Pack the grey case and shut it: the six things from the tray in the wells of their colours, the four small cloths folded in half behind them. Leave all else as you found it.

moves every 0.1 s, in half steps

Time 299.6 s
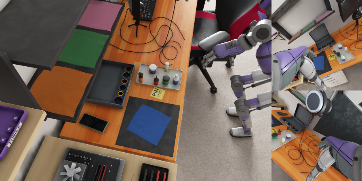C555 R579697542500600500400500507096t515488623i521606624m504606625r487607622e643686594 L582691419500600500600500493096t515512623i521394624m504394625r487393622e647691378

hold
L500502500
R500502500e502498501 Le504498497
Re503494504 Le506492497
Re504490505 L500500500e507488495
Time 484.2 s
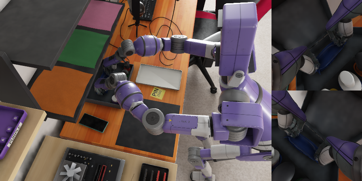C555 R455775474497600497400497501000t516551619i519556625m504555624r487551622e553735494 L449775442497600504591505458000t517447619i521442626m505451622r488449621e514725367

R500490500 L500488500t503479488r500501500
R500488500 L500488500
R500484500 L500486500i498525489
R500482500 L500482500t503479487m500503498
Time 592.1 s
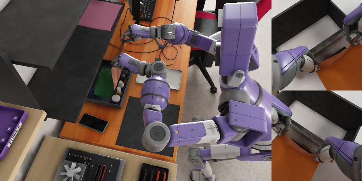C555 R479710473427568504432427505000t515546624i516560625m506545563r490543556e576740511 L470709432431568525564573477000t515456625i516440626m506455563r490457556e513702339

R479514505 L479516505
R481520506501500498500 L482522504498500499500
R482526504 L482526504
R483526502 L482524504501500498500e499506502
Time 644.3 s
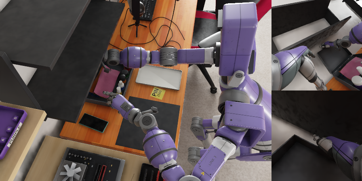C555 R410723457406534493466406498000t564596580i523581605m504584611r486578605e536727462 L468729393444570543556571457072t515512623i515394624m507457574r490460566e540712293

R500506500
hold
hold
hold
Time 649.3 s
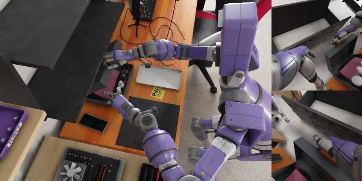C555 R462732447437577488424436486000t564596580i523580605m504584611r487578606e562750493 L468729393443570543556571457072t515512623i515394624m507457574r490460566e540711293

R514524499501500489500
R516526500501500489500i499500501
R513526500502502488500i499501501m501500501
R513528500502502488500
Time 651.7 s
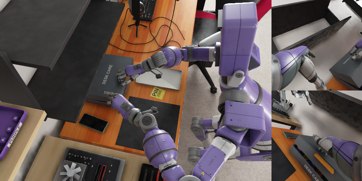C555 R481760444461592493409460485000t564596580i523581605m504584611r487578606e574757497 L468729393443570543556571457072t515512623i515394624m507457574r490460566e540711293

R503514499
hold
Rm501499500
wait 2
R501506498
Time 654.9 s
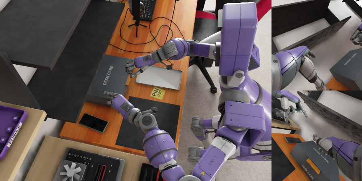C555 R495743446461592493409460485000t564596580i523581605m505584611r487578606e574750503 L468729393444570543556571457072t515512623i515394624m507457574r490460566e540711293

R545450506e495478513
R542454507e493480508
R525470504e494484506
R508490502
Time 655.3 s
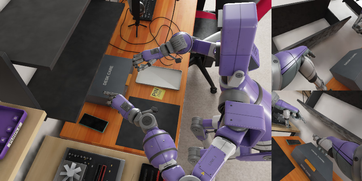C555 R503733447461592493409460485000t564596580i523581605m505584611r487578606e573746505 L468729393443570543555571457072t515512623i515394624m507457574r490460566e540711293

hold
hold
hold
hold
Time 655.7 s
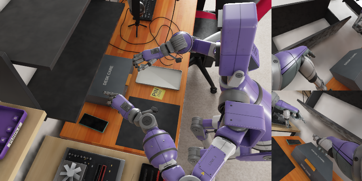C555 R503733447461592493409461485000t564596580i523581605m505584611r487578606e573746505 L468729393444570543556571457072t515512623i515394624m507457574r490460566e540711293

hold
hold
hold
hold
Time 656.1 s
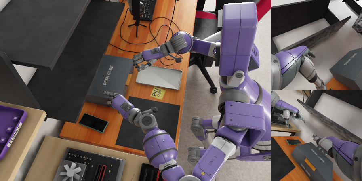C555 R503733447461592493409461485000t564596580i523581605m505584611r487578606e573746505 L468729393443570543556571457072t515512623i515394624m507457574r490460566e540711293

done
